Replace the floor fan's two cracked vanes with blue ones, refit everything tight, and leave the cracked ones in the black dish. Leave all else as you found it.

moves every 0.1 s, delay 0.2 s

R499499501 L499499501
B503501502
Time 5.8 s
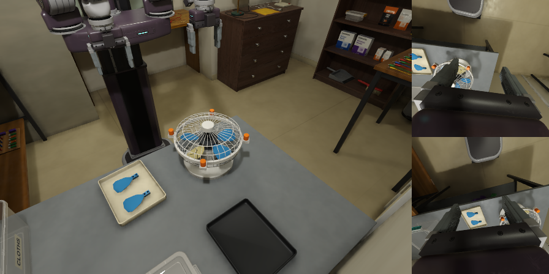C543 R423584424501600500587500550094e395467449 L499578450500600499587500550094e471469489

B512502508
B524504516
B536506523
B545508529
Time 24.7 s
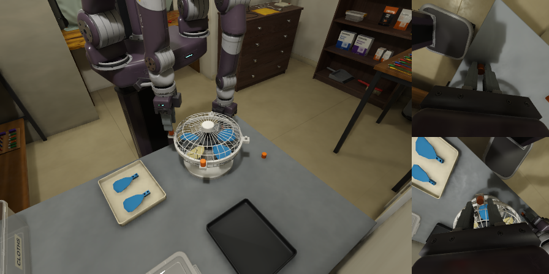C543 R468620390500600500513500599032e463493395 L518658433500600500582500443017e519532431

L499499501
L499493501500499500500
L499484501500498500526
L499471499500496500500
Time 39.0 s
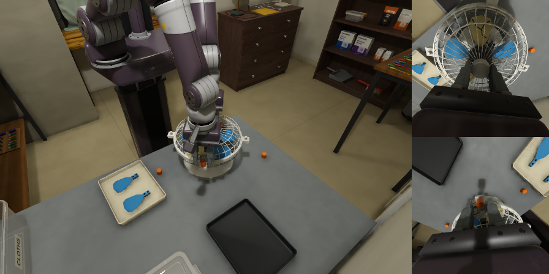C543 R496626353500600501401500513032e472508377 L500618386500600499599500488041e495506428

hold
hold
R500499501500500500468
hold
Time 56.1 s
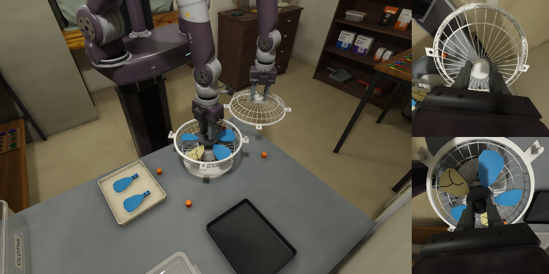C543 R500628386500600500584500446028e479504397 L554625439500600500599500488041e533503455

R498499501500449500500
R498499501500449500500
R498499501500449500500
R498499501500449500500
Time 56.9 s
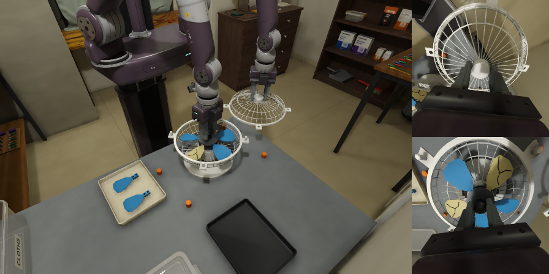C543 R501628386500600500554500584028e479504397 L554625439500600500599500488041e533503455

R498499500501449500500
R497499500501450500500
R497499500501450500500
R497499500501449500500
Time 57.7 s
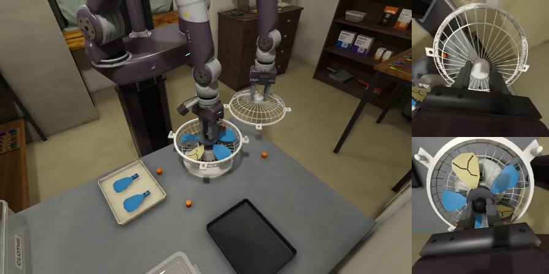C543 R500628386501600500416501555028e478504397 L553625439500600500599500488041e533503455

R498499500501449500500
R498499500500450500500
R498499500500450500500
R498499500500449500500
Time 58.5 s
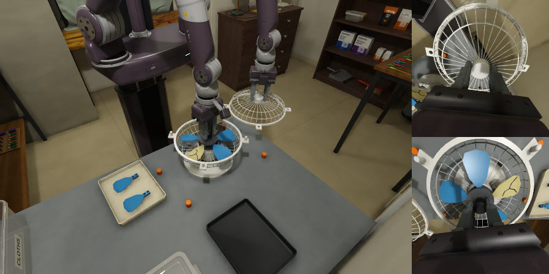C543 R500628386500600500434500425028e478504397 L553625439500600500599500488041e533503455

hold
R498499500500516500510
R498499500500534501509
R499499500500544501500
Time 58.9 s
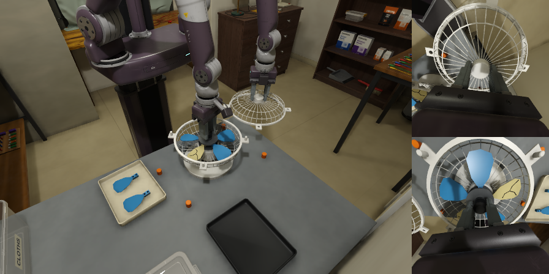C543 R500628386500600500427500431038e478504397 L553625439500600500599500488041e533503455

R500499500499549500500
R499499500499550500500
R499499500500550500500
R499499500500551500500
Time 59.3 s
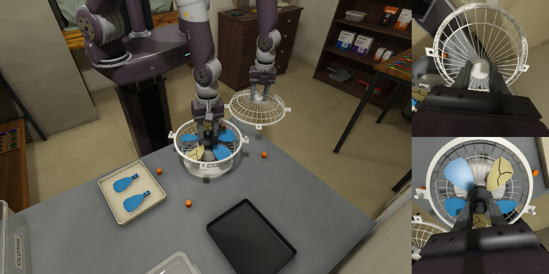C543 R500627386500600500400500496037e478504397 L553625439500600500599500488041e533503455

R499499500499551500500
R499499501499551500500
R499499501500551500500
R499499500500551500500
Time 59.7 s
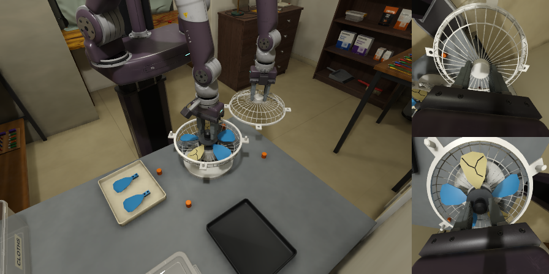C543 R500627386500600500427500568037e478504397 L553625439500600500599500488041e533503455

R499500500500551500500
R499500500500551500500
R499499500500550500500
R499499500499550500500
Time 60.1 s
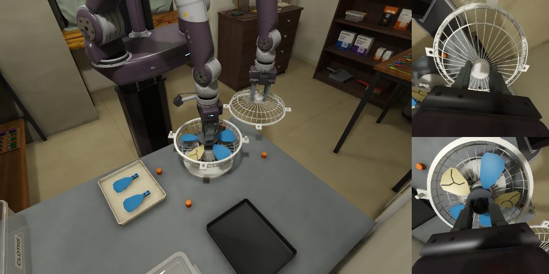C543 R500628386500600500497500600037e478504397 L553625439500600500599500488041e533503455

R499499501499551500500
R499499501500551500500
R499499500500551500500
R499499500500551500500
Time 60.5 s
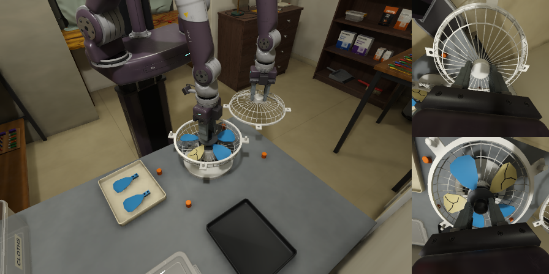C543 R500627386500600500568500574037e478504397 L553625439500600500599500488041e533503455

R499499500500550500500
R498500501500551500500
R498500501499551500500
R499499500499551500500
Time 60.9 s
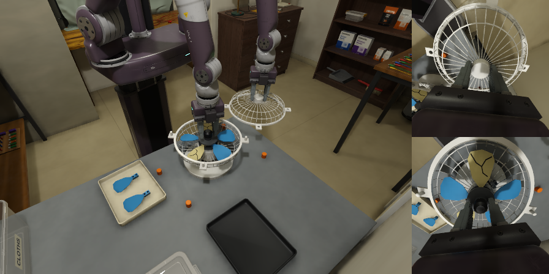C543 R500628386500600500600500505037e478504397 L553625439500600500599500488041e533503455

R499499500500550500500
R499499501500551500500
R499499500499551500500
R499499500499550500500
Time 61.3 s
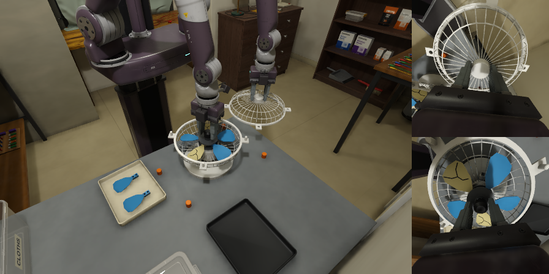C543 R500628386499600500574501433037e478505397 L553625439500600500599500488041e533503455

R499499500500551500500
R499499500500551500500
R499500501499547500500
R499500501499529500500
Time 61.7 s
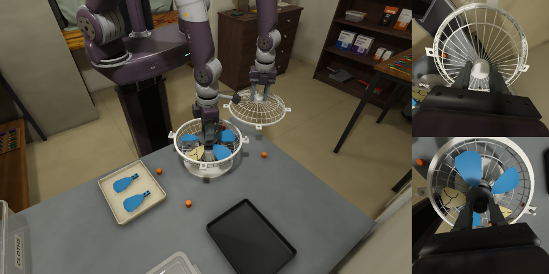C543 R500627385499600501505501400037e477505397 L553625439500600500599500488041e533503455

R499499500500507500463
R499499500500485499500
R499499500500468499500
R499499500500457500500
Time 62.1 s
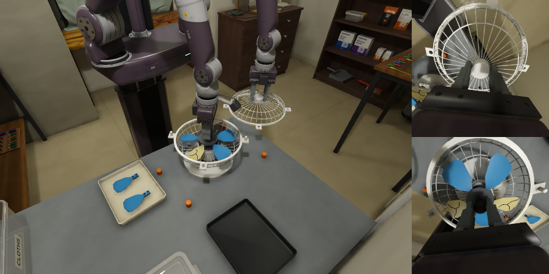C543 R500628386500600500489500401028e477505397 L553625439500600500599500488041e533503455

R499499500500451500500
R499499500501449500500
R499499501501449500500
R499499501501449500500
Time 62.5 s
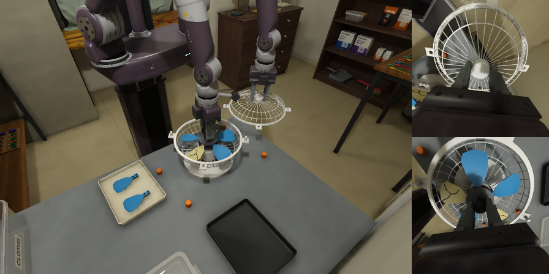C543 R500627385500600500557500418028e477505398 L553625439500600500599500488041e533503455

R499499501501449500500
R498499501501450500500
R498499501501450500500
R498499501501449501500
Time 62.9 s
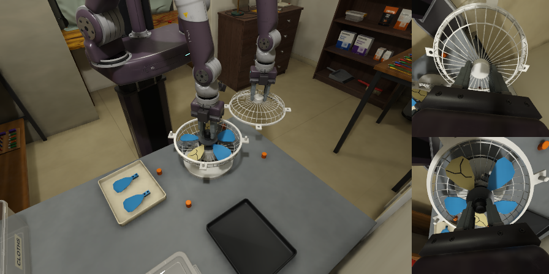C543 R500627385500600499598499482028e477504398 L553625439500600500599500488041e533503455

R498499501500448501500
R498499501500449500500
R498499501501449500500
R497499501500449501500
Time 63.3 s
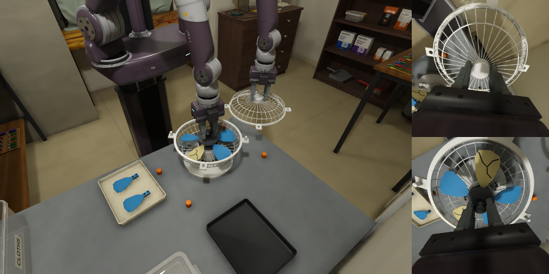C543 R501627385501600500582500557028e477504398 L553625439500600500599500488041e533503455

R497499501500449500500
R497499501501449500500
R497499501501449501500
R497499500501449501500
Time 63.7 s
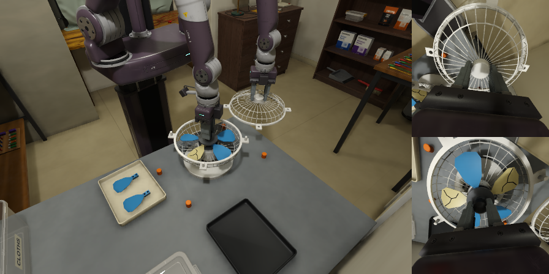C543 R501627386501600500519500598028e477504398 L554625439500600500599500488041e533503455

R497499500501449500500
R497499500501449500500
R497499500501449500500
R497499500500449500500
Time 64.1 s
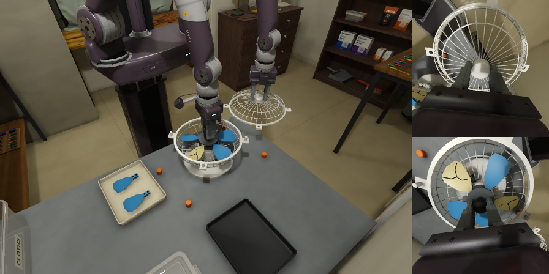C543 R501627386501600500444500583028e477504398 L554625439500600500599500488041e533503455

R497499500500449501500
R497499499500449501500
R498499499500449500500
R498499499500449500500
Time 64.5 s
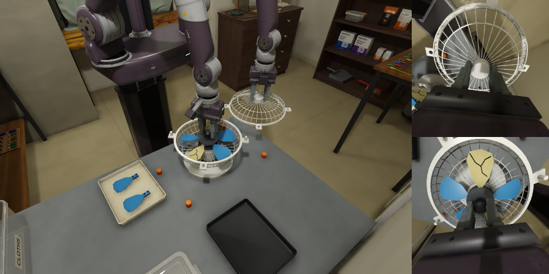C543 R500627386501600500402501519028e477504398 L554625439500600500599500488041e533503455

R498499499500449500500
R498499499500449500500
R498499499500453501500
R498499499500471501500
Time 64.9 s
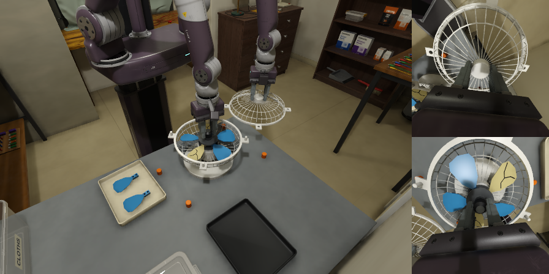C543 R500627386500600500422500437028e477504398 L553625439500600500599500488041e533503455

R499499499500490500500
hold
R499499500500500500500
hold
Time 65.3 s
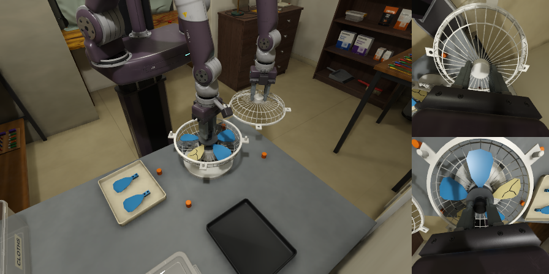C543 R500627386500600500434500424028e477505398 L553625439500600500599500488041e533503455

hold
R499499500500517500510
R499499500500534500509
R499499499500543500500
R499499499500548500500
R498499499499551500500
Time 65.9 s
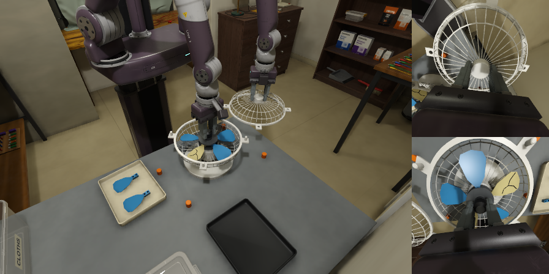C543 R500627386500600500413500451028e477505398 L553625439500600500599500488041e533503455

R498499499499551500500
R499499500500551500500
R499499501500551500500
R499499501500550500500
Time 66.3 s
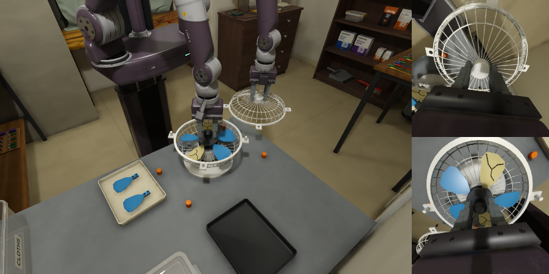C543 R500627386500600500403500525037e477504398 L553625439500600500599500488041e533503455

R499499500500550500500
R499500500500551501500
R499500500499551501500
R499499500499550500500
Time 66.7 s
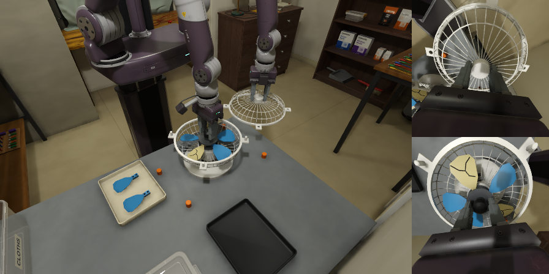C543 R500627386500600500449500586037e477505398 L553625439500600500599500488041e533503455

R499499501500551500500
R499499501500551500500
R499499500499550500500
R499499500499551500500
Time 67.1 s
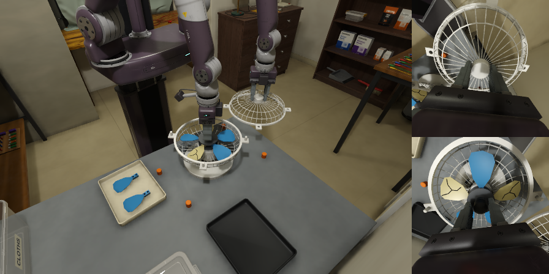C543 R500627386500600500525500597037e477505398 L553625439500600500599500488041e533503455

R499499500500551500500
R499499501500551500500
R498499500500551500500
R498499500499550500500
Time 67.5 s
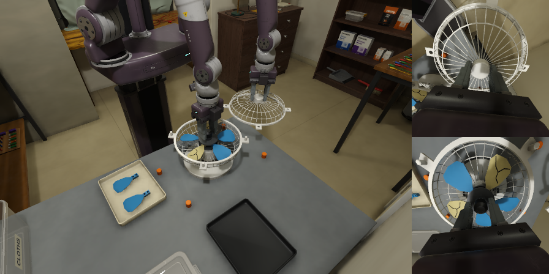C543 R500627386500600500586500551037e477505398 L553625439500600500599500488041e533503455

R499500500499550500500
R499500501500551499500
R499499501500551500500
R499499500499550500500
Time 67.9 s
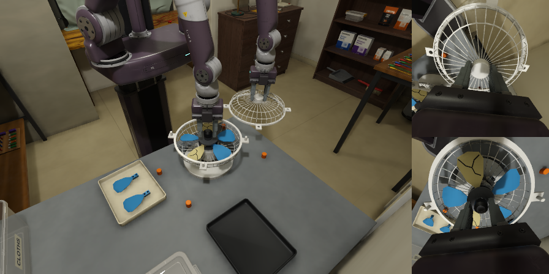C543 R500627386500600500597500476037e477505398 L553625439500600500599500488041e533503455

R499499500499551500500
R499499501500551500500
R499499501500551500500
R499499500499550500500
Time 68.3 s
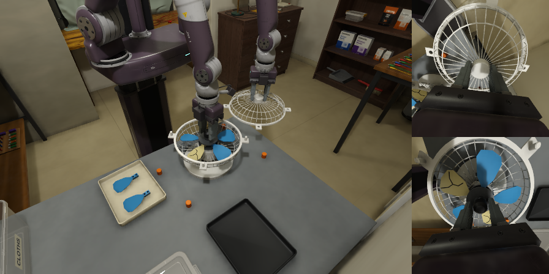C543 R500627386500600500552500415037e476505398 L553625439500600500599500488041e533503455

R499499500499547500500
R499499500500529500500
R499500500500507500463
R499500501500485500500
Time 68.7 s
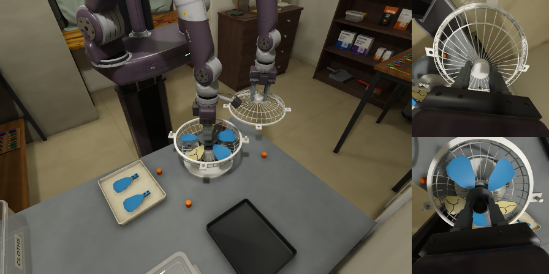C543 R500627386500600500484500401037e476505398 L553625439500600500599500488041e533503455

R499499501500468500500
R499499500500457499500
R499499500501451499500
R499499500501449500500
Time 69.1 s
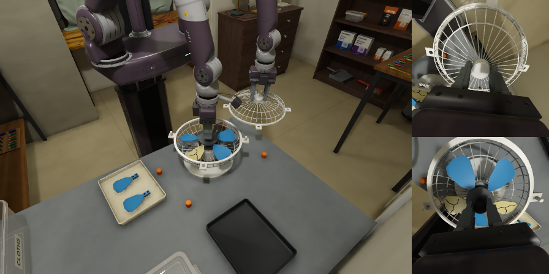C543 R500627386499600500513500401029e476505398 L553625439500600500599500488041e533503455

R499499500500449500500
R498499501500449500500
R498499501501449500500
R498499501501450500500
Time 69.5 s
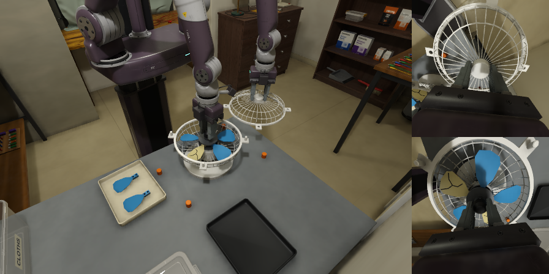C543 R500627386500600499579500439029e476505398 L553625439500600500599500488041e533503455

R498499501500449500500
R498499501500449501500
R498499501501449501500
R498499501501449500500
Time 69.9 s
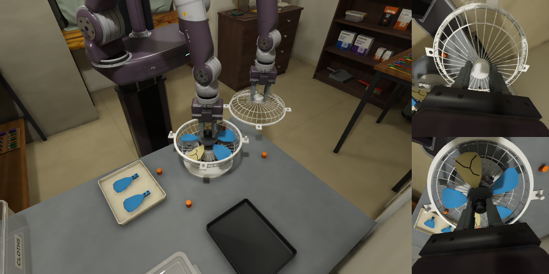C543 R500627385500600499599500512029e476505398 L554625439500600500599500488041e533503455

R498499501500449500500
R498499501500450500500
R498499501501449500500
R498499501501449500500
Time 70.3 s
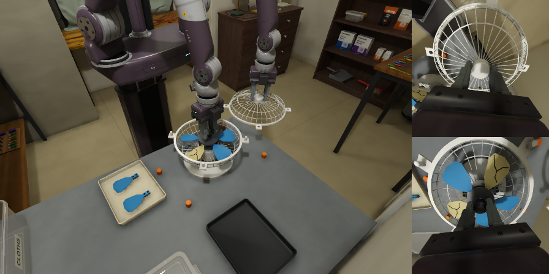C543 R501627386501600499562500578029e476504398 L554625439500600500599500488041e533503455

R497499500501450500500
R497499500501449500500
R497499500500449501500
R497499500500449501500
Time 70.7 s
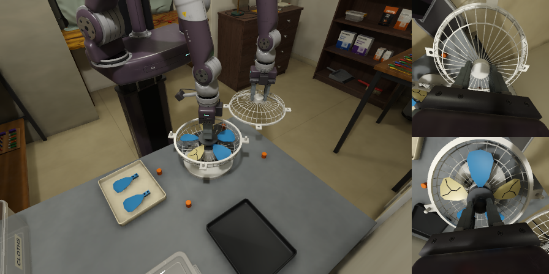C543 R501627386501600500489500599029e476505398 L554625439500600500599500488041e533503455

R498499500501449500500
R498499500501450500500
R498499500500449501500
R498499500500449501500
